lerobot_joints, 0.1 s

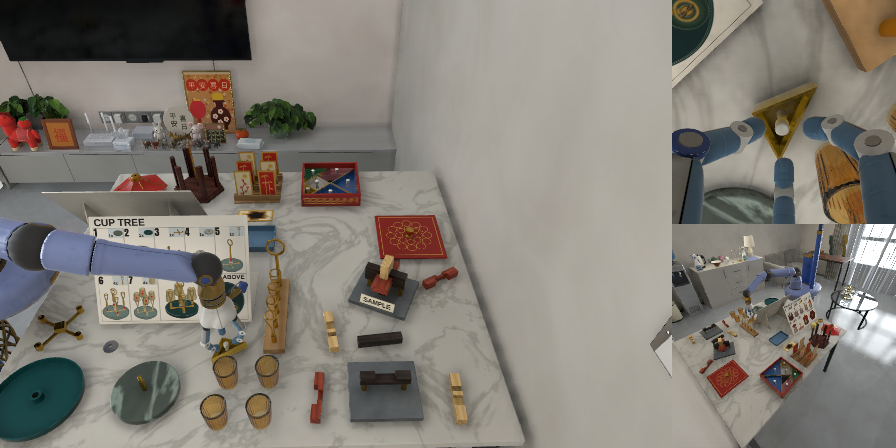R joints 29 81 51 49 123 -68 -102, 680 -120 60, 1 -1 -100, 38 -93 1, 37, tips 0 -26 146, 23 13 146, -23 13 146. Torso joints 583. Base. Camera 930 -824 1027, 3 76 -64, 100 -4 0
{"j1.pos": 29.4, "j2.pos": 81.4, "j3.pos": 51.5, "j4.pos": 48.8, "j5.pos": 123.2, "j6.pos": -67.9, "j7.pos": -102.1, "grip.pos": 26, "thumb_x.pos": 0.0, "thumb_y.pos": -26.4, "thumb_z.pos": 146.3, "index_x.pos": 23.1, "index_y.pos": 13.3, "index_z.pos": 146.4, "middle_x.pos": -23.0, "middle_y.pos": 13.4, "middle_z.pos": 146.3, "t1.pos": 582.7, "forward.pos": 0.0, "left.pos": 0.0, "turn_left.pos": 0.0}

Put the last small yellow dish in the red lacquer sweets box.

{"j1.pos": 29.5, "j2.pos": 82.9, "j3.pos": 51.2, "j4.pos": 48.5, "j5.pos": 122.9, "j6.pos": -66.7, "j7.pos": -101.8, "grip.pos": 20, "thumb_x.pos": 0.0, "thumb_y.pos": -22.8, "thumb_z.pos": 146.3, "index_x.pos": 19.3, "index_y.pos": 11.4, "index_z.pos": 146.4, "middle_x.pos": -19.2, "middle_y.pos": 11.5, "middle_z.pos": 146.3, "t1.pos": 582.6, "forward.pos": 0.2, "left.pos": -0.1, "turn_left.pos": 0.0}
